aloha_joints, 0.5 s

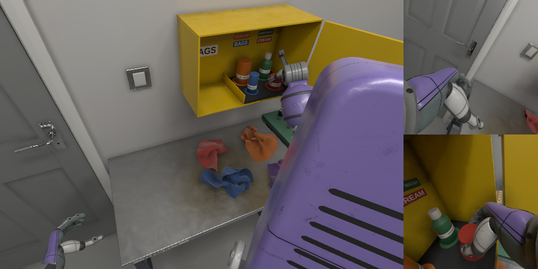R joints 95 31 -6 60 -1 -76 83, 724 -499 359, 74 9 -67, 11 -99 -1, 48, tips 15 15 124, 21 78 125, 4 78 125, -12 74 122. L joints 157 115 -147 124 67 -18 70, 450 316 172, 43 -75 -50, -87 -50 0, 80, tips 15 1 125, 21 -94 125, 4 -94 125, -13 -95 122. Torso joints 429. Base. Camera 89 118 824, 65 -28 -70, -38 -92 2
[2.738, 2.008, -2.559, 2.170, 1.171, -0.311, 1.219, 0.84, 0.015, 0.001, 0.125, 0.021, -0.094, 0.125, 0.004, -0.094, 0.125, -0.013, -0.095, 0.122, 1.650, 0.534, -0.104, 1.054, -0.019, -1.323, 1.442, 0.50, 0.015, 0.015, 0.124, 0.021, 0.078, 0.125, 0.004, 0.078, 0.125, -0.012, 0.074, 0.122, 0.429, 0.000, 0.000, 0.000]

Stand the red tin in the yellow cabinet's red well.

[2.737, 2.008, -2.559, 2.170, 1.171, -0.310, 1.219, 0.84, 0.015, 0.001, 0.124, 0.021, -0.094, 0.125, 0.004, -0.094, 0.125, -0.013, -0.095, 0.122, 1.634, 0.534, -0.101, 1.061, -0.019, -1.318, 1.447, 0.34, 0.015, 0.037, 0.120, 0.021, 0.065, 0.123, 0.004, 0.070, 0.123, -0.013, 0.072, 0.121, 0.429, 0.000, 0.000, 0.000]
